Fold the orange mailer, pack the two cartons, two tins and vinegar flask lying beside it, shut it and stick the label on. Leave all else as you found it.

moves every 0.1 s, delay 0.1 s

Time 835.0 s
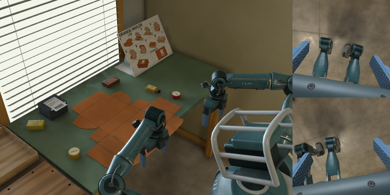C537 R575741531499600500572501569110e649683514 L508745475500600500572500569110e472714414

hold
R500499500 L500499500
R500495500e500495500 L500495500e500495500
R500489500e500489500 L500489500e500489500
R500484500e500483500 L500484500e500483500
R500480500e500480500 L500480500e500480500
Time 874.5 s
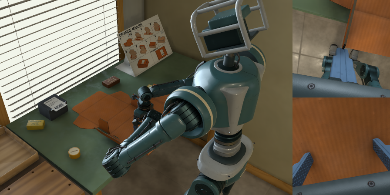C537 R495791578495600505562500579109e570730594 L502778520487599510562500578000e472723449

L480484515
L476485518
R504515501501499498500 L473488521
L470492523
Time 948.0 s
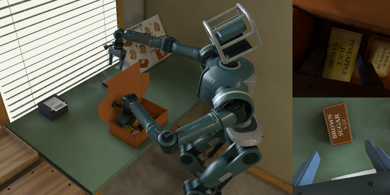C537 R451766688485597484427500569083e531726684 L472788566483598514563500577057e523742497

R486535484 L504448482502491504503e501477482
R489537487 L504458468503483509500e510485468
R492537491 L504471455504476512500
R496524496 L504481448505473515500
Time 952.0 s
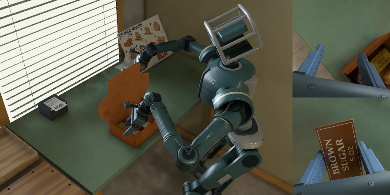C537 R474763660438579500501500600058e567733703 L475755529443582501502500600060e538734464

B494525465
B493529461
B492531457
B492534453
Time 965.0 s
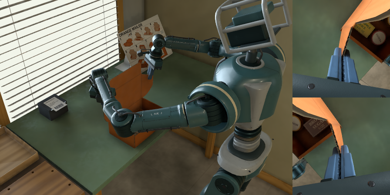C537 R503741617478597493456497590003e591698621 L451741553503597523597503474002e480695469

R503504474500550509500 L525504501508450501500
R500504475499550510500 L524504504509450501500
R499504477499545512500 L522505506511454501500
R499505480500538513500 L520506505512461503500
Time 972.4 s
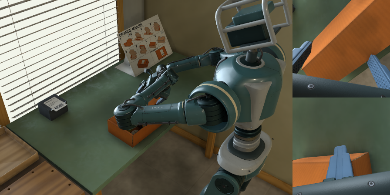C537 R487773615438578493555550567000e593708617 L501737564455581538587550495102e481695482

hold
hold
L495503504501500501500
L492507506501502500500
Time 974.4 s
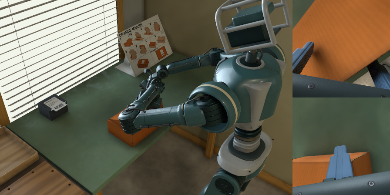C537 R487773614438578493555550567000e592708617 L496763569470592526593534488100e485704486

L514507494495500494500
L512511496495499494500
L509516496496499495500
L506518497498500496500
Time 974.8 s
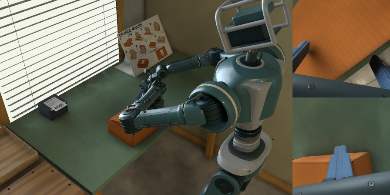C537 R487773614438578492555550567000e592708617 L500765568474594522595529487110e486705487

L504519497
L503517498
L501514499
L501512500
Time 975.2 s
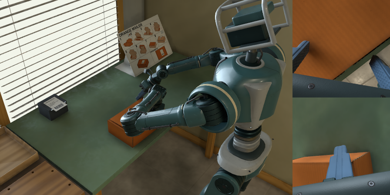C537 R487773614438578492555550567000e592708617 L502773566477595520596526486110e487708486

L500507500
hold
L500505500499500498500
hold
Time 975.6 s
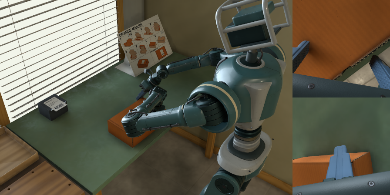C537 R487773614438578492555550567000e592708617 L502774566476595520595527486110e488709487

hold
R510483504 L501482490
R520464507 L500460479500501498460
R525450502 L491446473501502503460e482471472
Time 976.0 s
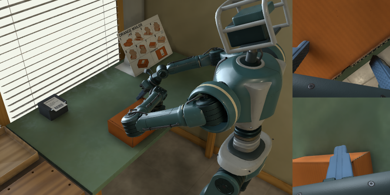C537 R488772614439579492555550567000e594707618 L502773565477595519596526486110e487708486

R526454491 L481449472502504508460
R517471491 L462460483504507515460
R506490497 L446474498505509520460
L437490510505510522462
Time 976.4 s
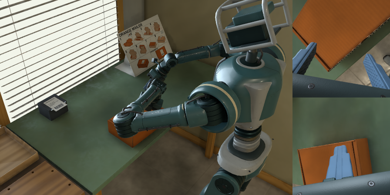C537 R498755613438578493555550567000e605700626 L494753555467591524591538482081e481697473

L434500515505509521500
L435505515505509520500e499497494
L435505516505509520500
L436504517505509520500
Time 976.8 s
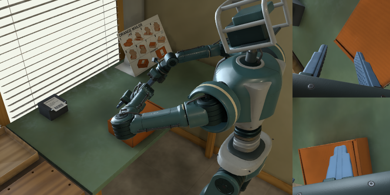C537 R498754613438578492555550567000e605700626 L468751560446576536573564474045e480695469

R500500500 L437505517505509520500
L437506516505509520500
L442505515505509518500
L464503510503506512500
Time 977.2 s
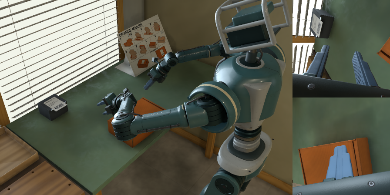C537 R498754613438578492555550567000e605700626 L444753566434558547551581471043e481698470

hold
hold
hold
hold
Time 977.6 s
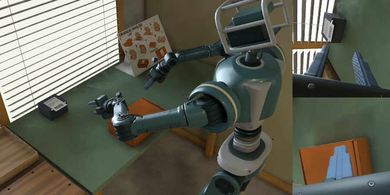C537 R498754613438578492555550567000e605700626 L431754570430547554537588471043e482700471

hold
hold
R499500499
hold
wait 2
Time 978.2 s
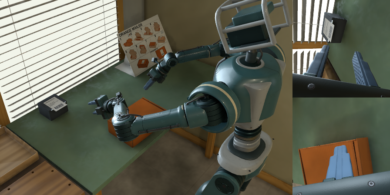C537 R498754613438578492555550566000e605700626 L431754570430547554537588471043e482700471

B503501500
B513506498
L499501500 B527512497
R498501501 B540519495
B549523494
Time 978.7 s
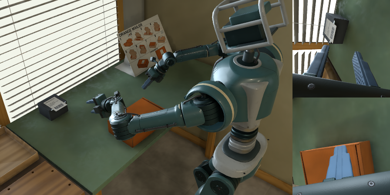C537 R493754614438578493555550566000e600700628 L427754572430547554537588471043e476700474

B554526493
B555526493
B551524493
B543520494
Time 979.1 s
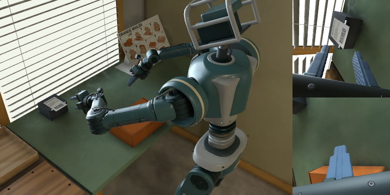C537 R474754621438578493557550565000e579700634 L407754580431547555537588471043e452700482

B531514496
B518508498
hold
hold
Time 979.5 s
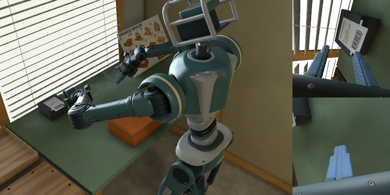C537 R457754628438578494558550564000e565700638 L390755588432547556536588470043e437700488

hold
hold
hold
hold
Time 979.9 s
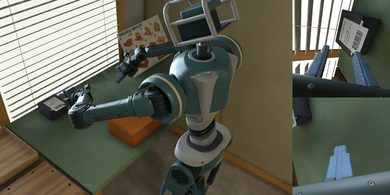C537 R458754628438578494558550564000e566700638 L391754588432547556536588470043e437700488

hold
L501516500505500506490
L501531501510500512500
L501540502512501514500
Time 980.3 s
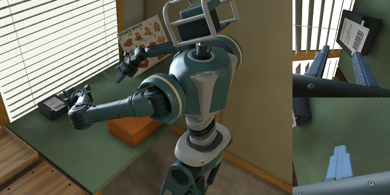C537 R458754628438578494558550564000e566700638 L390756588430543557533590473039e438703488

L497535505512501515500
L490527511510501513500
L481516518508501509500
L482507516505500506500
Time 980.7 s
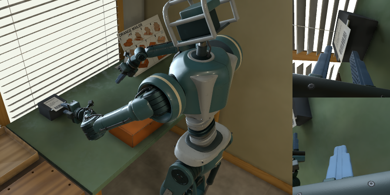C537 R458754628438578494558550564000e566700638 L389770589425522563516598486033e448720494

L492503508
hold
L500500499500500500490
hold
